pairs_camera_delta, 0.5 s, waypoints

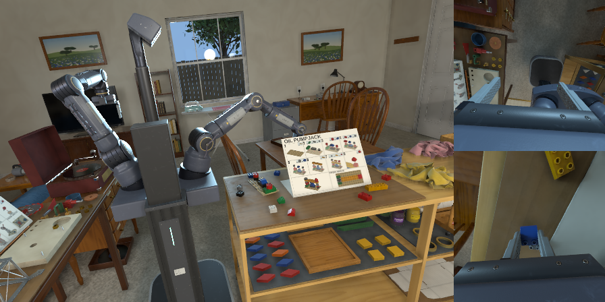R 430 81 1448, 11 94 33, 54 22 -81, 30. L -660 -188 1360, 11 94 33, 97 -17 16, 110. Base. Camera 661, -11 -94 -33

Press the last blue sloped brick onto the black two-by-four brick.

R: position x=-123 y=+2 z=-23 rotation rx=-3.4 ry=-29.0 rz=-10.0 grip=-30 | L: position x=+0 y=+0 z=+0 | base forward=+0 left=+0 turn_left=+0.0
